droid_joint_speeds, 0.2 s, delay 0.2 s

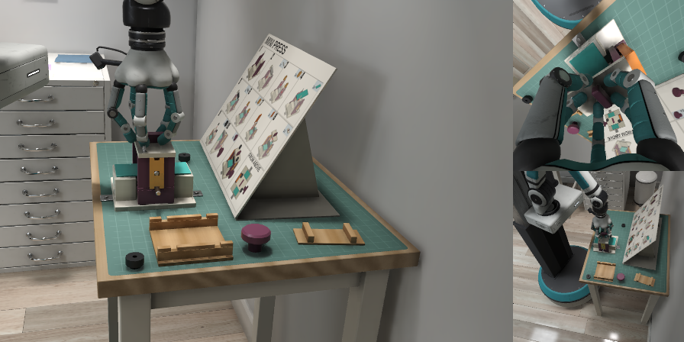R joints -10 7 140 -1 33 -8, 394 57 119, 1 0 -100, 95 32 1, 39, tips 0 -27 146, 25 -8 146, 17 22 146, -16 22 146, -25 -8 147. Torso joints 654. Base. Camera 593 -854 411, -1 94 -35, 100 3 7

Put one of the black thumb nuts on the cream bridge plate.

[-0.27, -0.14, -0.15, 0.00, 0.30, -0.17, 0.75, 0.000, 0.000, 0.000, -0.009, 0.003, -0.003, 0.000, 0.000, 0.000, 0.000, 0.000, 0.000, 0.000, 0.000, 0.000, 0.000, 0.000, 0.000, 0.00]
